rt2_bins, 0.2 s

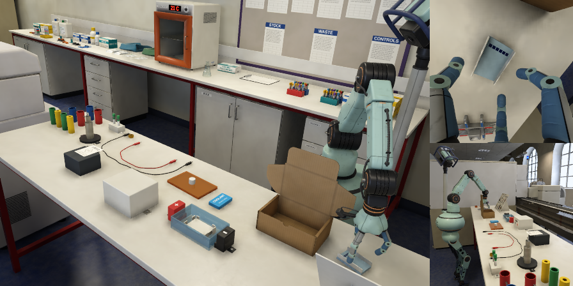R 444 100 960, -8 6 -99, -82 57 10, 86, tips 0 -78 147, 33 19 147, -33 19 147. Base. Camera 1445 -110 1697, -87 -27 -41, -32 95 5

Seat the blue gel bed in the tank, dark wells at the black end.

0 124 125 115 128 128 127 101 128 128 128 128 128 128 128 128 128 128 128 128
